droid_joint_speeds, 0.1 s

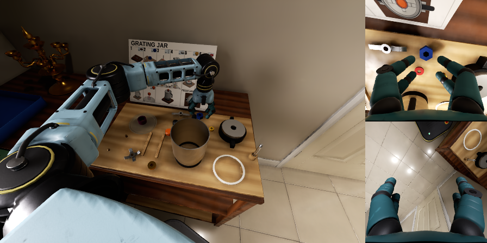R joints 155 60 -115 101 -53 115 161, 365 -299 380, 0 0 -100, 48 88 0, 112, tips 19 -66 131, 19 66 131, -19 66 131, -19 -66 131. L joints 84 41 -87 81 -94 88 -21, 547 222 61, 0 0 -100, 49 -87 0, 41, tips 19 29 131, 19 -29 131, -19 -29 131, -19 29 131. Torso joints 609. Base. Head 33 49. Camera 119 42 527, 55 36 -75, 54 -84 0

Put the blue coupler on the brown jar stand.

[0.00, 0.00, 0.00, 0.00, 0.00, 0.00, 0.00, 0.00, 0.000, 0.000, 0.000, 0.000, 0.000, 0.000, 0.000, 0.000, 0.000, 0.000, 0.000, 0.000, -0.12, -0.03, -0.04, -0.07, -0.06, -0.13, 0.02, 0.63, 0.000, 0.000, 0.000, 0.000, 0.000, 0.000, 0.000, 0.000, 0.000, 0.000, 0.000, 0.000, 0.000, 0.000, 0.000, 0.00, 0.00, 0.00]
